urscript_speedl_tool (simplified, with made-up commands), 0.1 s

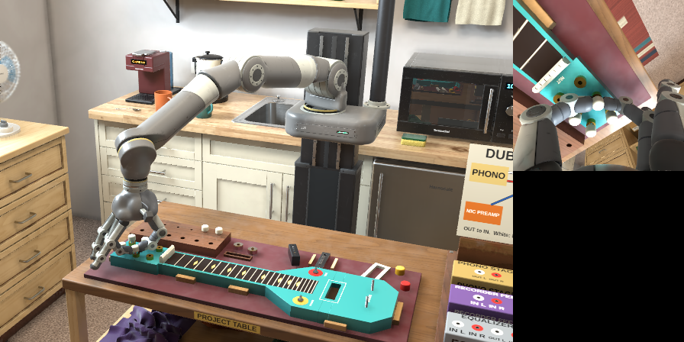R -293 756 1402, -5 100 -2, -89 -5 -46, 11, tips 0 -19 153, 30 108 170, 0 15 157, -30 95 176. Base. Camera 809, 1 35 94, 100 -2 0

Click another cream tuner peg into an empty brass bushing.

speedl(in_tool([0.000, 0.003, -0.049, 0.00, 0.00, 0.00]), a=5)
rq_move(255)
set_thumb([0.000, 0.000, 0.000])
set_index([0.000, 0.000, 0.000])
set_middle([0.000, 0.000, 0.000])
set_ring([0.000, 0.000, 0.000])
set_base([0.000, 0.000, 0.00])
